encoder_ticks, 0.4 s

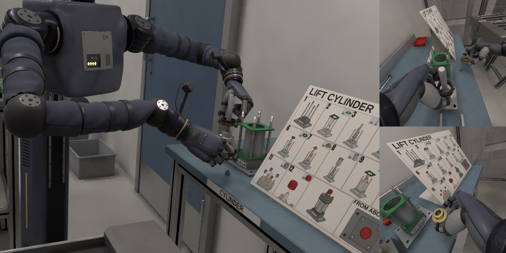R joints 58 35 -79 107 15 -47 123, 577 21 64, 20 76 -61, 97 -25 0, 24, tips 15 20 125, 16 72 125, 6 45 63, -10 43 56, -22 41 51. L joints 51 71 -57 122 75 -47 48, 484 195 110, -8 -49 -87, -99 17 0, 26, tips 15 -19 125, 15 -76 125, 6 -44 65, -10 -41 58, -22 -41 53. Torso joints 678. Base. Camera 1055 -956 427, -51 82 -26, 84 54 9
2709,2441,1148,3265,2222,1516,3448,24,15,20,125,16,72,125,6,45,63,-10,43,56,-22,41,51,2633,2860,1402,3431,2901,1519,2594,26,15,-19,125,15,-76,125,6,-44,65,-10,-41,58,-22,-41,53,678,0,0,2048

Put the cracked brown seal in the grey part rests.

2709,2442,1148,3266,2222,1516,3448,8,17,33,122,17,59,123,6,45,63,-11,43,56,-22,41,50,2704,2859,1450,3440,2974,1427,2600,12,16,-26,124,16,-68,125,6,-45,64,-10,-41,58,-21,-40,53,678,0,0,2048
